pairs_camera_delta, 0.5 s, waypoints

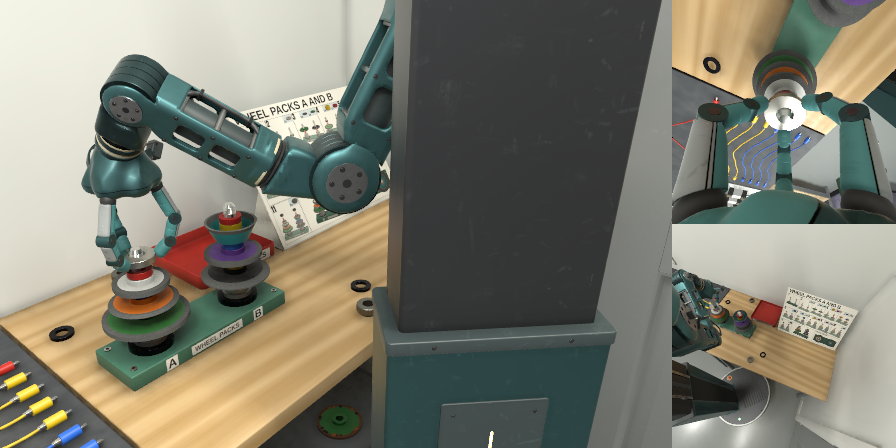R -281 38 796, 1 91 42, 75 27 -61, 46, tips 0 -29 152, 28 16 152, -28 16 152. Base. Camera 541, -1 -91 -41

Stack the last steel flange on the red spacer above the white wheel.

position x=+0 y=+9 z=+4 rotation rx=+0.0 ry=-0.1 rz=+0.1 grip=-15 thumb thumb_x=+0 thumb_y=+12 thumb_z=-4 index index_x=-16 index_y=-7 index_z=-6 middle middle_x=+16 middle_y=-7 middle_z=-5 | base forward=+0 left=+0 turn_left=+0.0
